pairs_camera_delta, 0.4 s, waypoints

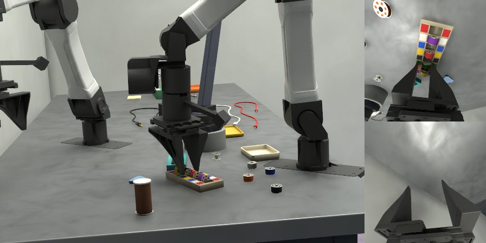R -353 4 1231, 6 98 18, 83 5 -55, 75. L 14 89 1175, 2 96 27, -85 15 -50, 30. Camera 1137, -6 -98 -19

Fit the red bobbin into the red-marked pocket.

R: position x=+0 y=+0 z=+0 | L: position x=-1 y=-7 z=-4 rotation rx=-0.9 ry=+0.2 rz=-0.5
